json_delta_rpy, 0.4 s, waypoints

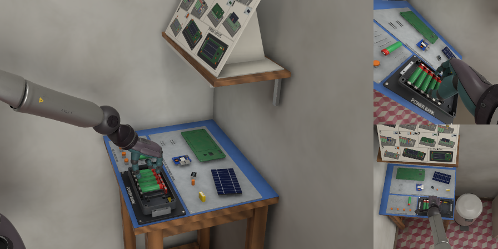R 535 -18 57, 2 -1 -100, 98 -21 2, 29, tips 15 16 125, 15 76 126, 6 44 74, -9 40 66, -22 39 59. Base. Camera -9 -928 771, 53 71 -47, 80 -60 0

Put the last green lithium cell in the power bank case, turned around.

{"arm": {"position": {"x": 30.7, "y": 58.6, "z": -0.1}, "rotation": {"roll": 0.0, "pitch": -0.5, "yaw": 33.3}, "grip": 0.15, "thumb": {"thumb_x": 0.4, "thumb_y": 9.8, "thumb_z": -1.4}, "index": {"index_x": 0.6, "index_y": -14.6, "index_z": -1.4}, "middle": {"middle_x": 0.0, "middle_y": 0.0, "middle_z": -0.5}, "ring": {"ring_x": 0.0, "ring_y": 0.1, "ring_z": 0.2}, "little": {"little_x": 0.2, "little_y": 0.5, "little_z": -0.7}}}
